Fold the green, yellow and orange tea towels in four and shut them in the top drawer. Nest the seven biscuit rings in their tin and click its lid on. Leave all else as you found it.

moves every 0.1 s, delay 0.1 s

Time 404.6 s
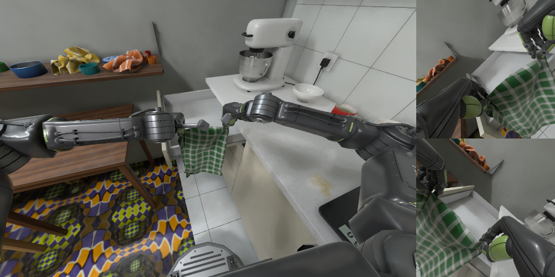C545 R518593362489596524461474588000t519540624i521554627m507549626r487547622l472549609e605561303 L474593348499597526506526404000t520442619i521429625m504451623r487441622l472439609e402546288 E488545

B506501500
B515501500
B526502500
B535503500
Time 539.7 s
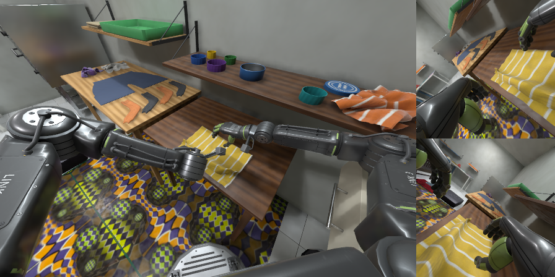C545 R513619365465591525427458553052t515513624i521580625m504580625r487581622l472582609e607567298 L477619331492598515547517413052t515487625i521420626m504420625r487419622l473417610e422548299 E490545

hold
hold
R500502502499500498500 L501501502
R501505506498499497500 L504504506499499499500
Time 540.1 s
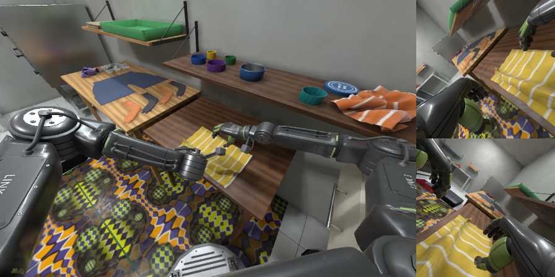C545 R513619365466591524427458553052t515513624i521580625m504580625r487581622l472582609e608569298 L477620331492599515547517413052t515487625i521420626m504420625r487419622l473417610e422548299 E490545

R501508510497499496500 L506507510498498499500
R502511514496499494500 L507508512498498499500
R503513515496499493500 L509510514497498498500
R503513516496499493500 L509511515497498498500
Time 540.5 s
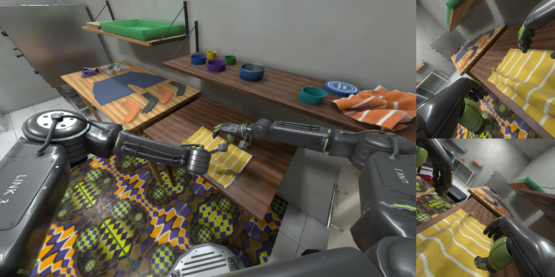C545 R514624371472594519423466554052t515513624i521580625m504580625r487581622l472582609e604567302 L480623336493599512549514414052t515487625i521420626m504420625r487419622l473417610e424551300 E490545

R503514516495499492500 L509511516497498498500
R503514516495499492500 L509511516497498498500
R503514516496499492500 L509511515498498498500
R503513516496499493500 L509512515498498498500
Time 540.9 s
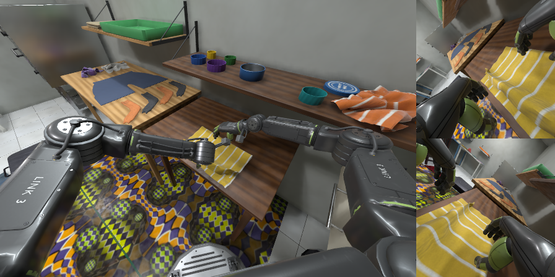C545 R516630377481597513419477555052t515513624i521580625m504580625r487581622l472582609e597569307 L484628343495600507552509415052t515487625i521420626m504420625r487419622l473417610e429556301 E490545

R503512515495499493500 L508513514498498498500e515509502
R503511513495500492500 L507515511498498498500
R503510510496500492500 L505515509498498498500
R503508508497500493500 L503515507498498498500
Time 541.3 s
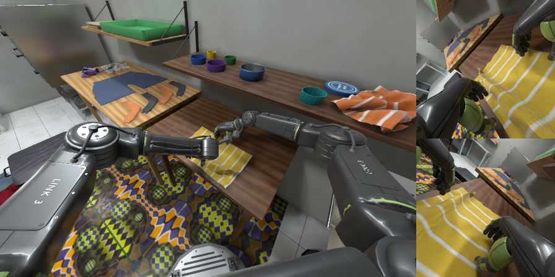C545 R518637384493600504417492555052t515513624i521580625m504580625r487581622l472582609e587571312 L489635349498600503555503416052t515487625i521420626m504420625r487419622l473417610e435560301 E490545

R502506506497500495500 L503511506498498499500
R501504504498500497500 L502508504499499499500
R500502502499500498500 L501504501e501509499
hold
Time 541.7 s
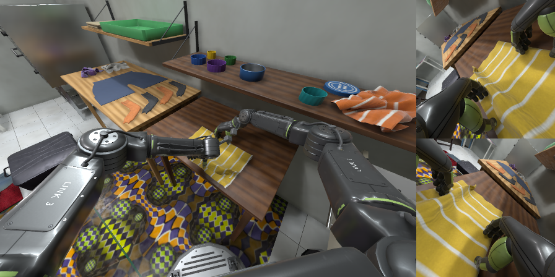C545 R519640386500600500416500555052t515513624i521580625m504580625r487581622l472582609e581572314 L490640352500600500557500418052t515487625i521420626m504420625r487419622l473417610e438564301 E490545

L499499499
hold
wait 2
R499500499 L499501499
R499502499 L499502499
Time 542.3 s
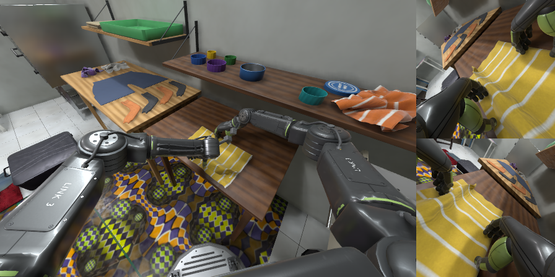C545 R519640386500600500416500555052t515513624i521580625m504580625r487581622l472582609e581572314 L490640352500600500557500418052t515487625i521420626m504420625r487419622l473417610e438566301 E490545

R499502498 L499502499
R500502498 L500502499
R500502499 L500502498
R500502499 L499502498
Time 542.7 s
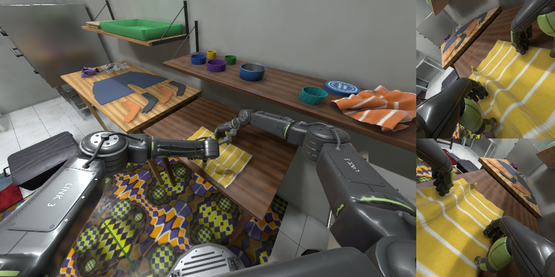C545 R519642386500600500416500555052t515513624i521580625m504580625r487581622l472582609e580573314 L490641352500600500557500418052t515487625i521420626m504420625r487419622l473417610e438567301 E490545

R499502498 L499502499
R499503498 L499503499
hold
R499503498
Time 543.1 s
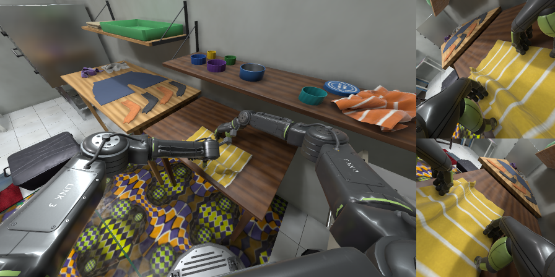C545 R519642387500600500417500555052t515513624i521580625m504580625r487581622l472582609e580573315 L490642352500600501557501418052t515487625i521420625m504420625r487419622l473417610e438567301 E490545

hold
R500503498i501500501
Rt500501500
Ri501501500m501501501
Rt500506500i500495500m500496501r500495500l500495500 Lt500495500i500505500m500505500r500505500l500503500
Rm500495500
Ri500495500m500495500r500495500l500495500 Lt500495500m500505500r500505500l500503500
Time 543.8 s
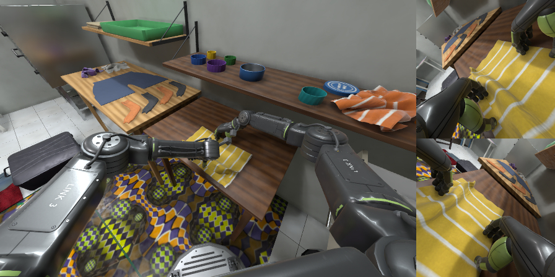C545 R519642387499600501417499555048t515515624i521578626m504578625r487578622l472579609e580574315 L490642353500600501557501418048t515485625i521421625m504422625r487422622l473419610e438567302 E490545

Rt500505500i500494500m500495500r500495500l501495500 Lt500495500i500505500m500505500r500506500l500503500
Ri500494500m500495500r500495500l501495500 Li500505500m500505500l500503500
Rt500504500i500494500m500495500r500495500l500495500 L500502497t500496500i500502500m500505500r500506500l500503500
Rt500505500i500494500m500495500r500495500l500495500 Lt500495500i500499500m500505500r500506500l500503500
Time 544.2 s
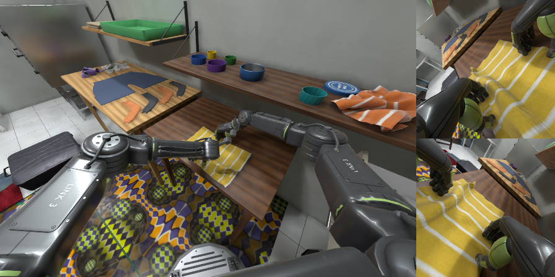C545 R519642387499600500416499555038t515519625i521573626m504572625r487572622l473573609e580574315 L490642353499600501557502418039t515480625i521423625m504428625r487428622l473423610e438567301 E490545

Rt500505500i500494500m500495500r500495500l500495500 Lt500495500m500505500r500506500l500503500
Rt500505500i500493500m500495500r500495500l500495500 Lt500495500m500506500r500506500l500503500
Rt500506500i500493500m500495500r500495500l500495500 L500503498t500495500r500506500l500504500
Rt500506499i500493499m500495500r500495500l500495500 Lt500494499m500506499r500506500l500504500
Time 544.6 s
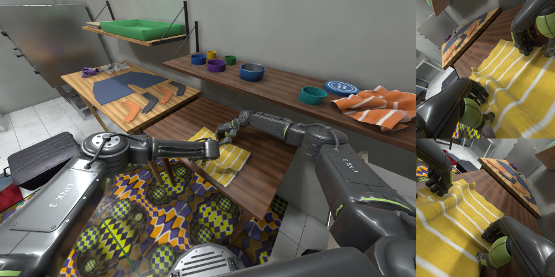C545 R519642387499600500416499555028t515523625i521567626m504566625r487565622l472567609e580573315 L490642352500600501557501418032t515475625i521423625m504433626r487436622l473426610e438567301 E490545

Rt500506499i500492499m500495500r500495500l500495500 Lt500494499m500506499r500506500l500504500
Rt500506500i500493500m500495500r500495500l500495500 Lm500506499r500506500l500505500
Ri500495500m500495500r500495500l500495500 Lt500497500m500501499r500506500l500505500
Rt500505500i500494500m500495500r500495500l500495500 Lt500497500r500506500l500506500
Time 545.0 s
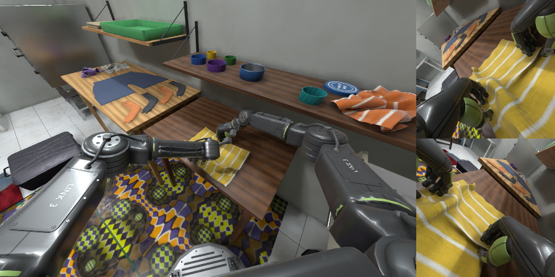C545 R519642387499600500416499555015t515529625i521559626m504560625r487559622l472560609e580574315 L490642353499600501557501418024t515469624i521424625m504437625r487444622l472432610e438567301 E490545

R501504498t500506500i500493500m500495500r500495500l500495500 Lm500498500r500506499l500506500
Rt500507500i500493500m500495500r500495500l500495500 Lt500497500r500506499l500506500
R501504498t500508499i500491498m500494499r500494500l500495500 Lt500497500r500505500l500506500
Rt500504499m500493500r500494500l500495500 Lt500496500l500506500
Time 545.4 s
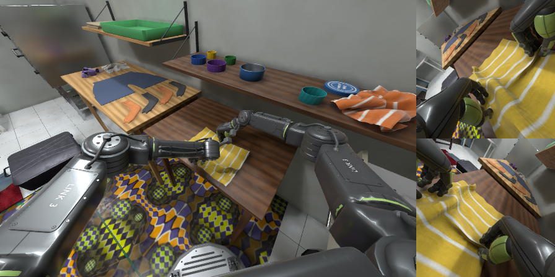C545 R519642387499600500416499555009t515531626i521554627m504555626r487553622l472554609e580573315 L490642353500600501557501418022t515466624i521423625m504436625r487451621l472440610e438567302 E490545

Ri500494498m500493499r500495500l501496500 Lt500496500l500506500
Rt501511498m500498499 Lt500496500l501506499
R502504498t502524493i499490496m501496497 Lt500495500l501506499
Rt504536486i498484493m501493495 Lt500495500
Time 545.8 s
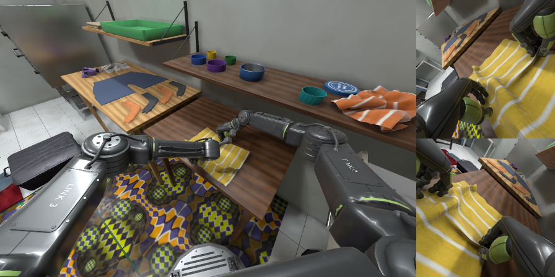C545 R519642387500600500416500555004t515531626i521549625m504552626r487547622l473549609e580573315 L490642352500600501557501418019t515463625i521423625m504435625r487453622l472448609e439567302 E490545

Rt504539482i497481491m501490495 Lt500494499
L498502499t500493499
R501503499 Lt500493499
Lt500496500
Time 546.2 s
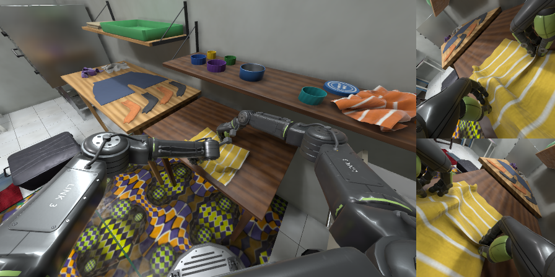C545 R519642387500600500416500555001t515535625i521549625m505552626r487547622l473549609e580573315 L490642352500600501556501417014t515458624i521423625m504435625r487453622l473451609e438567302 E490545

L499503498t500498500
R501503498 Lt500499499i500502500m500501500r500485500l498492501
L499502498t502487494i500509499m500504499r500481500l500482500
Lt503476487i500515497m500507497
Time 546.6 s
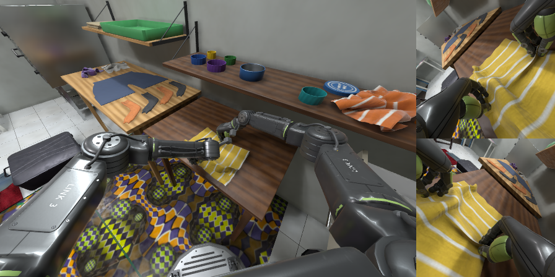C545 R519642387500600500416500555001t515535625i521549625m505552625r487547622l473549609e580573315 L490642353500600501557501418008t515453623i521423625m504436625r487446622l472446609e438567302 E490545

Lt503475486i499516497m500508497l501490500
L499502498t502485491r500499500l500497500
L499502498t502490494i499510498
Lt498520509i500499502m500497503r500503500l500502500
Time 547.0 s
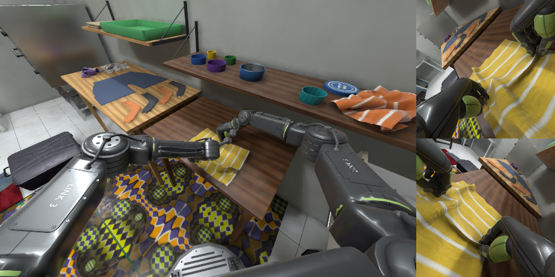C545 R519642387500600500416500555001t515535625i521549625m505552625r487547622l473549609e580573315 L490642352500600501556501417000t517437616i521431624m504443622r487435622l472433609e438567301 E490545

R499499499500500500500 L499499499500500500500t498516508i500501501m500500503r500506500l500505500
Li500502501m500501502r500506500
Li500504500m500504500r500506500l500505500
Li500504500m500505500r500506500l500505500
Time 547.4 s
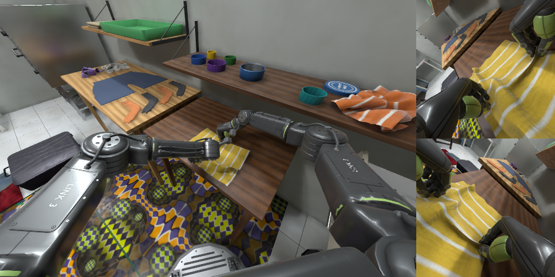C545 R519642387500600500416500555000t515535625i521549625m505552625r487547622l473549609e580573315 L490642352500600502556501417000t515452624i521432625m504443625r487441622l472438609e438567301 E490545

Li500505500m500505500r500506500l500505500
Lt500503501i500505500m500505500r500506499l501505500
Li500505500m500506500r500506499l501505500
R500498498 L499500498500500500500t500502500i500506500m500506499r500506500l500505500
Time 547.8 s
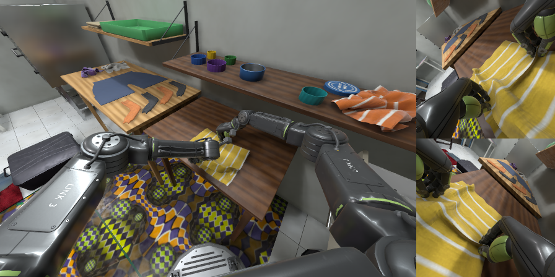C545 R519642387500600500416500555000t515535625i521549625m505552626r487547622l473549609e580573315 L490642352500600502556502417000t515455625i521436626m504448626r487448622l472444609e438567301 E490545

R499496497501500501500 L499498496501500501500i500506499l500505500
R497494496502500503500 L498495495502500502500i500507499l500505500e497504499
R496491494503500505500 L497491494504500503500i500506500e494505498
R496488493504500506500 L495489493505500503500t500500499i500504500e495502499
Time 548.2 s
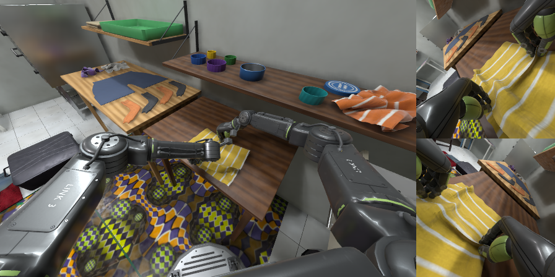C545 R518640386497600502416496555000t515535625i521550625m505552626r487547622l473549609e582573314 L489640351497600504556505418000t515457625i521444625m503451626r487453622l472450609e438567301 E490545

R495486492505500506500 L495487493506500504500i500505500
R495487491504500506500 L494487492506500504500i500506500
R494486491504501507500 L493486491506500504500i500504500m501498500r500496500l500498500
R494486490504501507500 L492486491506501504500t501490497i499504498m501500499l500496500
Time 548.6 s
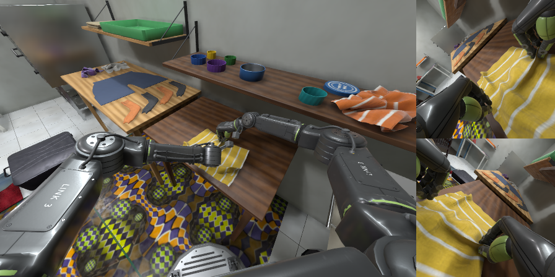C545 R516636383488599508417485554000t515535625i521550625m505552626r487547622l473549609e588572311 L487636349492599513556515418000t515459625i521448626m504452625r487453622l472451609e436567301 E490545

R493486489505501506500 L492486491506501505500t501487496i499505497m501501498
R493486489505502506500 L491486490506501504500t501491497i500503498m500501499
R493485488504502506500 L491486490506502504500t500496499i500502499m500500499
R493485488504502506500 L490486490506502504500t500497499m500501500
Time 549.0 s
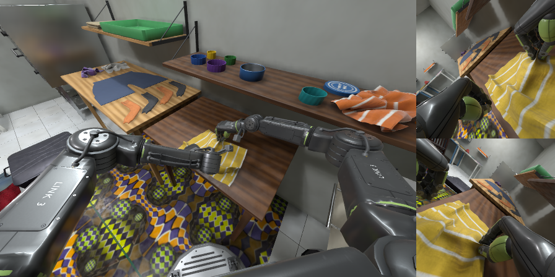C545 R513630379479596516421474555001t515535625i521550625m505552626r487547622l473549609e594571308 L484630345486597522553526419000t515456624i521447626m504450625r487450622l472447609e433564301 E490545

R493485488504502506500 L490486490506502504500e495491500
R493486487504502506500 L491486490506502504500t500497499e496490500
R494487488504501506500 L492487491506502504500m500501499e497492500
R494489489503501505500 L493490492505501503500e497494500
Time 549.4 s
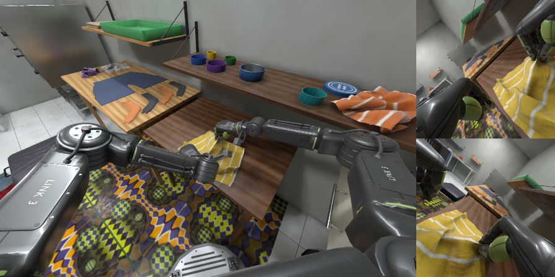C545 R511625375472594521425465555000t515536625i521550625m505552626r487547622l473549609e599569305 L480625342482594530549535420000t515457624i521447626m504450626r487449622l472447609e430560301 E490545

R495492492502501504500 L494492494503501503500e498496500
R496494494502501503500 L496494496502501502500e499497500
L497497497e500499500
R499498498e500497501 Le501499501
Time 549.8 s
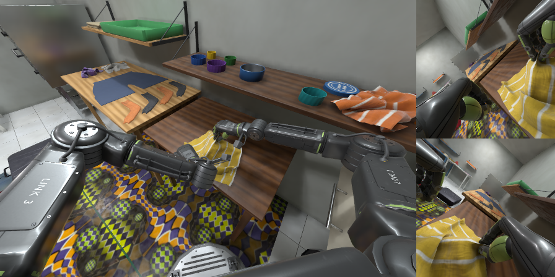C545 R509621372466591526428458555000t515536625i521550626m505552626r487547622l473549609e602571303 L478621340479591536546542422000t515457624i521447626m504450625r487449622l472447609e429558301 E490545

hold
hold
L500499499
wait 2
L500499499
hold
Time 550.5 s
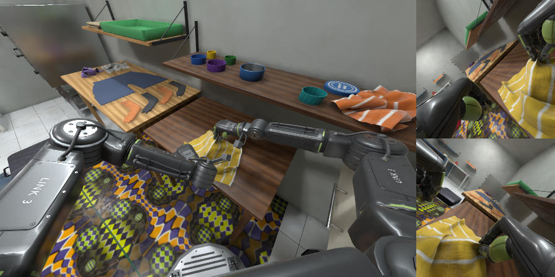C545 R509621372466591525428458555000t515536625i521550626m505552626r487547622l473549609e602569303 L478621340479591536546542422000t515457624i521447626m504450625r487449622l472447609e430557301 E490545

hold
R500501501500499499500 L500500499500499499500
R501504503499499497500 L501500499499498499500t500503500i500497500m500494501r500493501l499494501
R503506506498498496500 L502501499497498498500t500518501i500486501m500484501r500483501l498484502
R505508508497497496500 L502502499496498497500t500529501i501477500m500474500r499474500l500475500
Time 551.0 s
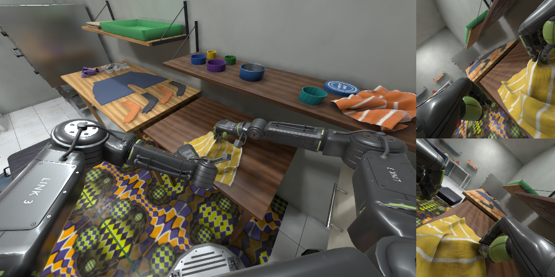C545 R509622373468591525427459555000t515536625i521550626m505552626r487547622l473549609e601568304 L478621340479591535547541422000t515457624i521446626m504449625r487448622l472446610e430558301 E490545

R506509510497497495500 L502502500496498497500t500525500i500484500m500481500r501481499
R506510511497497495500 L503502500496497497500i500486499m500487499l501490499
R506510511497497495500 L503502500496497497500m500493499r501494499l501493499
R505511510497497495500 L503503499496497497500m500496500
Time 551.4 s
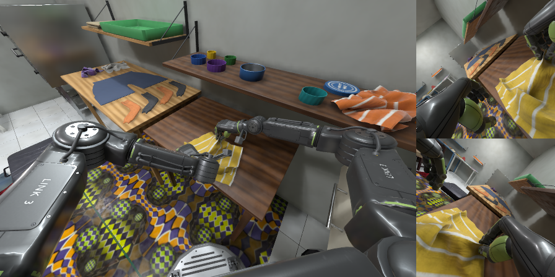C545 R512626378473594519422467553000t515536625i521550626m505552626r487547622l473549609e597569306 L480623340482594528552534421046t515485625i521425626m504424625r488424622l472422610e430559301 E490545

R505510510497496495500 L503503500496497497500
R506509509497496495500 L504503500495497496500
R506507509498497496500 L504503501495496496500
R505506507499498497500 L503503502496496496500
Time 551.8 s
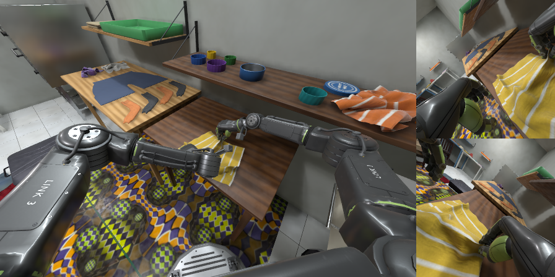C545 R515632382479597513417475550000t515536625i521550626m505552626r487547622l473549609e592573309 L482624340485597521557526422052t515487624i521420625m504420625r488420621l472417609e431561301 E490545

R504506506499498497500 L503503502496496496500
R504504506499498497500 L503504502495496496500
R503503504499498498500 L504503502496497497500
R504503503499499498500 L503503501497497497500
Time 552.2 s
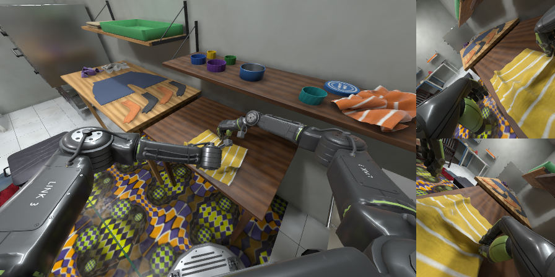C545 R517634385482598510415480548000t515536625i521550626m505552626r487547622l473549609e588575310 L483626341489598514562518424052t515487624i521420625m504420625r488420621l472417609e431563301 E490545

R503502503499499498500 L502502501498497498500
R501501502 L501501501498498498500
hold
R500500499
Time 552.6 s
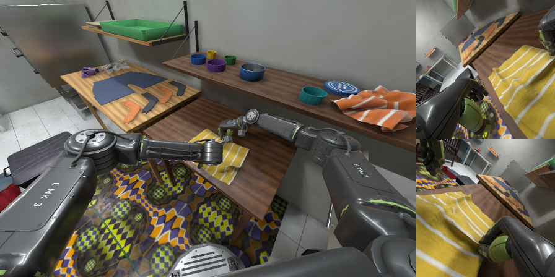C545 R519636387485598508413483547000t515536625i521550626m505552626r487547622l473549609e586575311 L485628342493599509566511426052t515487624i521420625m504420625r488420621l472417609e433565301 E490545

hold
hold
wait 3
L501501502
L503503505499500499500
